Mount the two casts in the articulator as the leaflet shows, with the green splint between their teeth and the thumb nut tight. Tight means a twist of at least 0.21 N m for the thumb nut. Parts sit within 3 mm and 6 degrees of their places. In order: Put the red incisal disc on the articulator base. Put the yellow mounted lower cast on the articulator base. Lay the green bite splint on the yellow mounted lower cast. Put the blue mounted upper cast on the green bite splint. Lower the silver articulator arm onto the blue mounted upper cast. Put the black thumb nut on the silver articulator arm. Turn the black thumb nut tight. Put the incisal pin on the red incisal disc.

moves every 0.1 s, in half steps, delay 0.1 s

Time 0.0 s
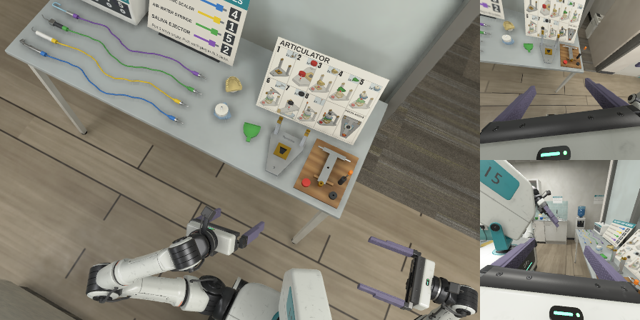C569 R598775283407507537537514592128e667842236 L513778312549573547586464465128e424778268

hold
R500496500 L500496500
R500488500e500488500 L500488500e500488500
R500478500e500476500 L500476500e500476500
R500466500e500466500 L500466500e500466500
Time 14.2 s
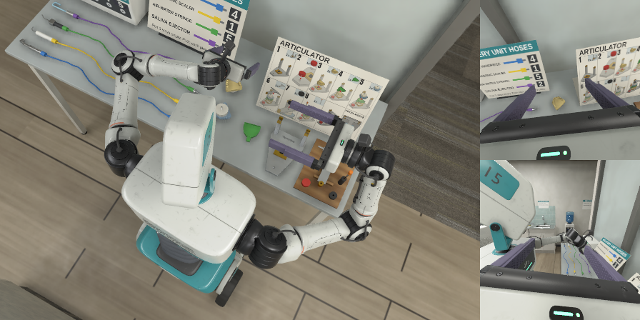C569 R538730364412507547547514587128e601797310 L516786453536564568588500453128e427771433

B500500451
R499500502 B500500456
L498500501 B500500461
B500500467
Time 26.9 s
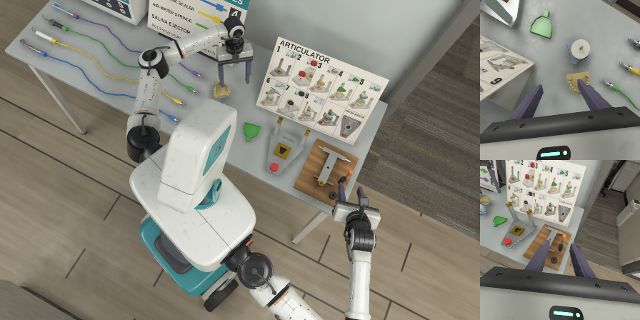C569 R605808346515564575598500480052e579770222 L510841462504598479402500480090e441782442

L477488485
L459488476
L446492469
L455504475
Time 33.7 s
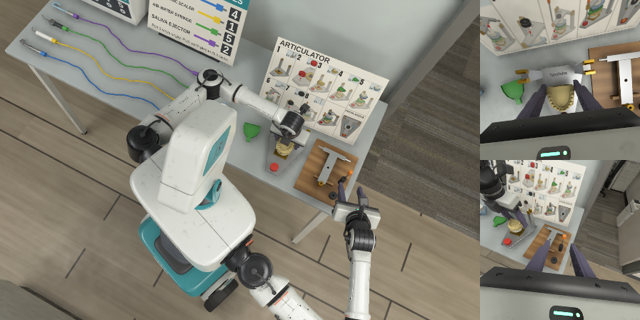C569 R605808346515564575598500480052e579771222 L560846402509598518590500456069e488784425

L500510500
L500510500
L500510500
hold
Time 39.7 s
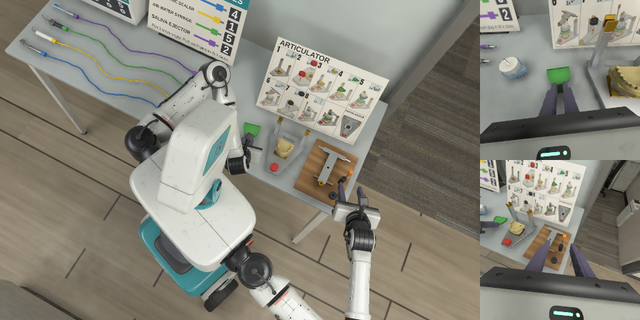C569 R605808346515564575598500480052e579770222 L525855411519569570597499474015e492768424

L501454488500502500500e502464494
L505436474502504501500e507458489
L510428455502506501500e515464481
L518430443500506500500e530450460
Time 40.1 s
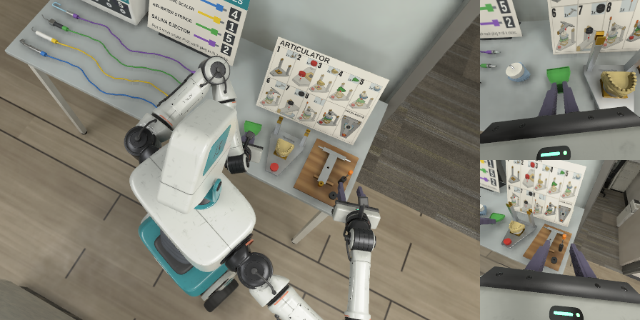C569 R605808346515564575598500480052e579770222 L526845408520569569596499473015e492761423

L537442440500510500500e538444446
L560456442500514500500e535444441
L579476453500516500500e530452444
L591492465500516500500
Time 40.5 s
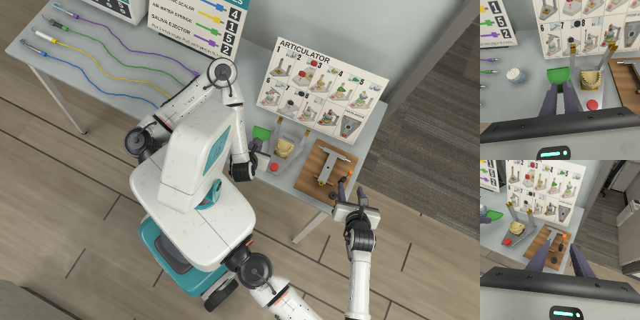C569 R605808346516564575598500480052e579770222 L534832395525569568594500465015e499750413

L587506472500514500500
L572516478499512498500
L541520488499508498500
L514520495
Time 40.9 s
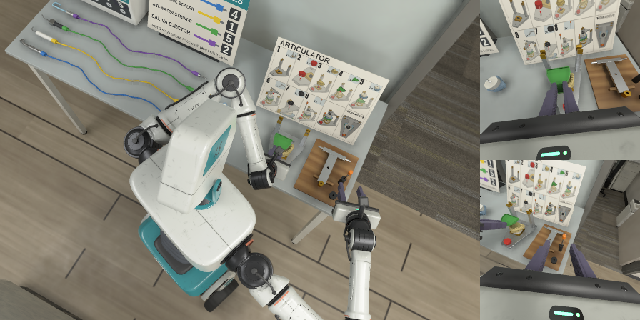C569 R605808346516564575598500480052e579770222 L552833388531569565590500457015e504749405

L502516501
hold
L500504500
hold
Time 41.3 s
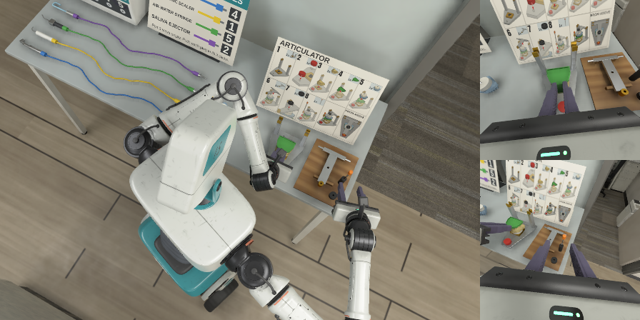C569 R605808346515564575598500480052e579770222 L553836388533569564589499455015e505751404

hold
hold
L500504500
L498510499
L498510499
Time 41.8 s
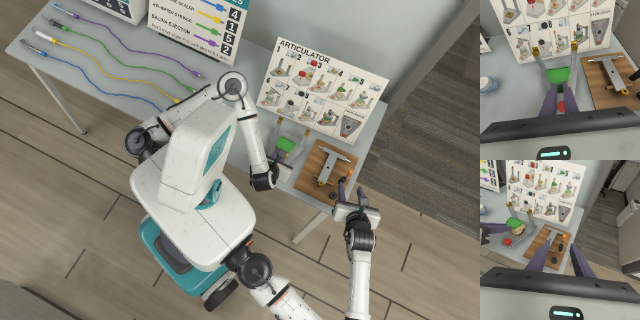C569 R605808346515564575598500480052e579770222 L553836388533569564589499455015e506752404

L499510502
L500508500
L500508500
hold
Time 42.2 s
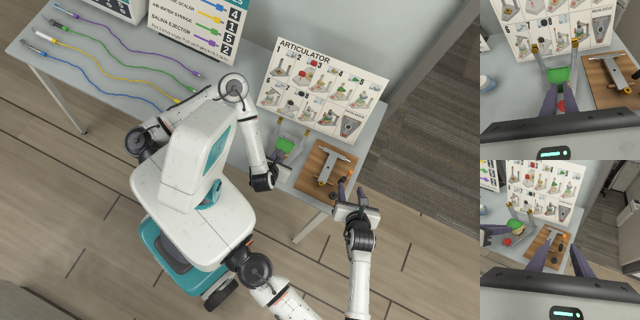C569 R605808346515564575598500480052e579770222 L553839388533569564589499455015e506753404

L500504500
hold
hold
L500504500499500502517
hold
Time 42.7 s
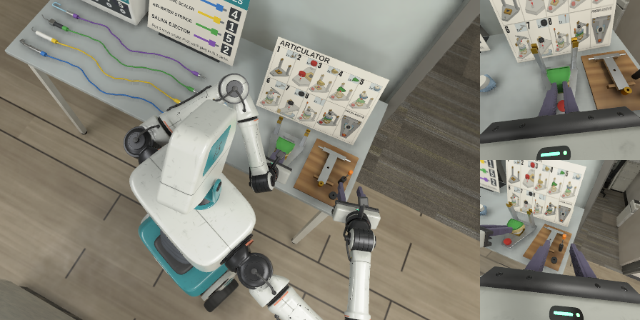C569 R604808346515564575598500480052e579770222 L553839388533569565589499455015e506753404

hold
hold
hold
hold
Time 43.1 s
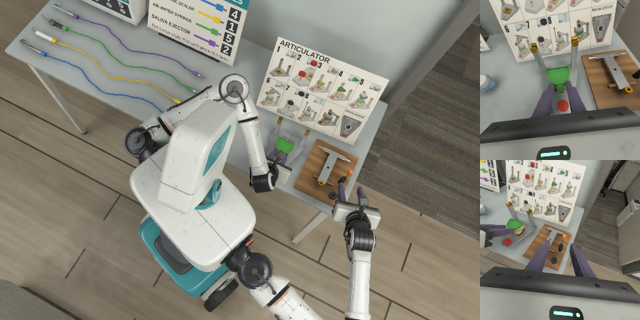C569 R605808346515564575598500480052e579770222 L553839388532569565589500455032e507754403

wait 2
L499488498
L495472495500502500540
L484454500500506500500
L470442510500510500500e463448529
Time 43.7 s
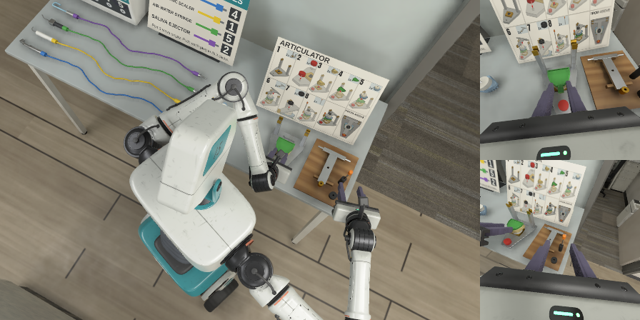C569 R605808346515564575598500480052e579770222 L552835387533569564589500454032e506752404

L453452535500520500500
L441470556500530500500
L440488567500534500500
L451500572500534500500e381478577
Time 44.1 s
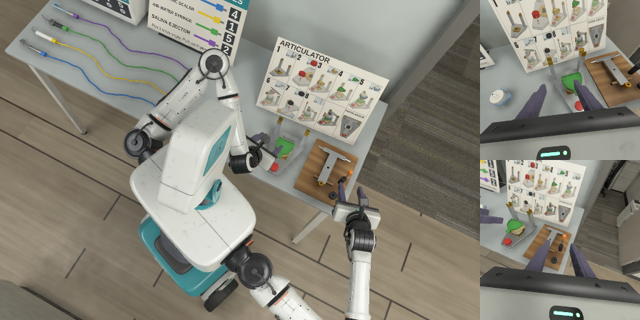C569 R605808346515564575598500480052e579771222 L542826396545569557579499439072e492742416

L476510579500532500500
L495514588499532502500e356522572
L485514591501530502500e339540564
L467512588500526500500e329550542
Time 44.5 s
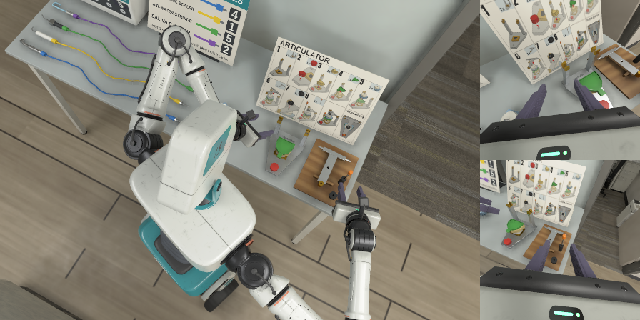C569 R605808346515564575598500480052e579770222 L537828414557570544561500421072e463741433

L449510579500522500500e318556520
L437508572500522500500e315562493
L429508555500522500500e324570468
L424506541502520501500e338580449
